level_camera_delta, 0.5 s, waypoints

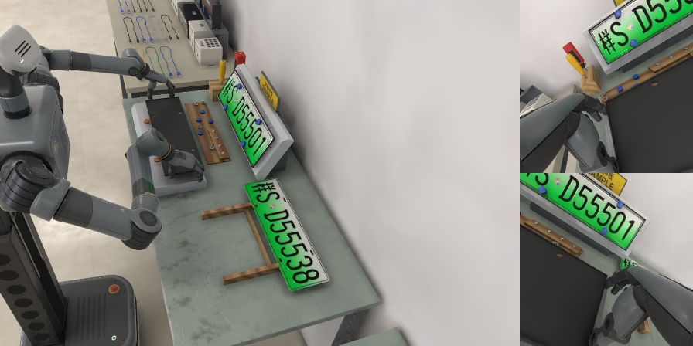R -173 1126 1151, -1 100 8, 98 -1 21, 80, tips 17 -1 124, 28 95 125, 6 95 125, -17 95 121. L -339 1128 1633, 5 100 -8, -88 0 -48, 78, tips 11 -1 123, 28 -96 125, 6 -95 125, -17 -95 121. Base. Camera 1209, 6 69 72, 100 -9 0

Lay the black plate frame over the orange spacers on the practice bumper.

R496499506502501500501t512499499i500500499m500500500r500500500 L503502493499501500501t507501500i500503500m500500500r500500500 B500500500
